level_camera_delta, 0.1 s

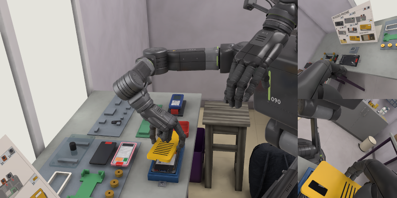R 16 580 844, 1 100 0, 93 -1 -38, 69, tips 15 4 125, 24 88 125, 7 88 125, -11 43 56, -22 41 51. L 199 318 643, 0 100 0, 84 0 55, 96, tips 15 12 123, 21 -106 124, 4 -106 125, -13 -107 122, -28 -104 102. Base. Camera 660, -3 45 89, 100 7 0

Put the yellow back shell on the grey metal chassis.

R500518500501485501485t501514500i499493500m500494500r500500500l500500500 L500500500 B500500500
